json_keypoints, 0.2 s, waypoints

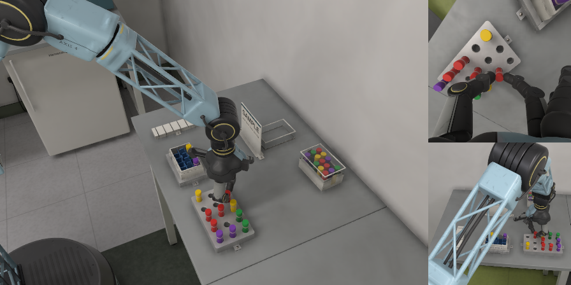R 692 -405 68, 4 3 -100, 79 61 6, 14, tips 0 -20 176, 30 123 159, 0 17 178, -30 123 158. Base. Camera 349 -1009 910, 34 65 -68, 86 -50 -5
{"arm": {"points": [686.7, -408.6, 187.5, 678.7, -414.9, 66.8, 705.4, -394.2, 68.7], "thumb": [0.0, -20.3, 176.0], "index": [30.3, 122.6, 158.7], "middle": [0.0, 16.9, 178.4], "ring": [-30.3, 123.1, 158.1]}, "base": [0.0, 0.0, 0.000]}

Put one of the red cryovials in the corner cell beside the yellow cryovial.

{"arm": {"points": [686.6, -407.4, 188.3, 684.0, -409.4, 68.0, 699.9, -397.1, 69.1], "thumb": [0.0, -12.8, 173.3], "index": [30.3, 114.6, 164.7], "middle": [0.0, 4.5, 173.7], "ring": [-30.3, 115.1, 164.1]}}
